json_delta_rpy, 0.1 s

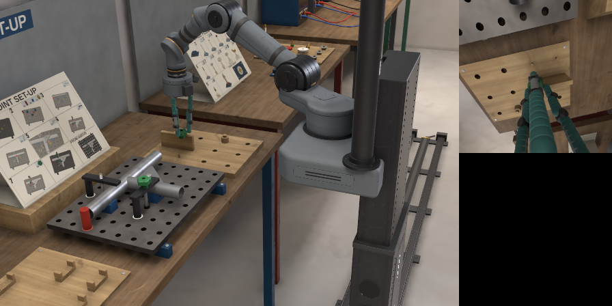R 635 -178 96, 0 0 -100, 86 51 0, 37. Base. Camera -300 1414 917, 38 -81 -45, -91 -41 -4

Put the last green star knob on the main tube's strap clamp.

{"arm": {"position": {"x": 0.3, "y": -0.1, "z": 15.3}, "grip": 0.21}}
